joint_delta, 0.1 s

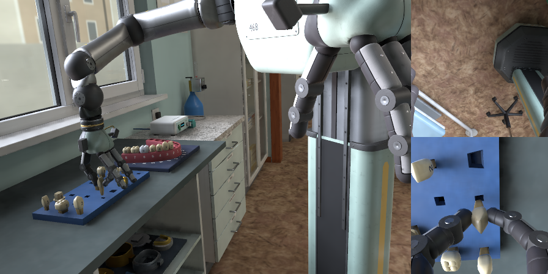R joints 81 51 -102 99 -71 -9 3, 498 -296 70, 1 0 -100, -70 72 0, 12, tips 0 -16 144, 23 90 139, 0 14 146, -23 90 139. L joints 2 129 -9 131 -58 25 -136, 354 434 312, 0 0 -100, 0 -100 0, 126, tips 0 76 145, 23 -74 147, 0 -74 147, -23 -74 147. Torso joints 785. Base. Camera 613 668 403, -41 -88 -24, -90 43 -7

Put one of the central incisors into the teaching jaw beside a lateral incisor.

R558528486552470528527488t500507498i500498501m500489496r500496502 L503501500501499503500500 T498 B500500500
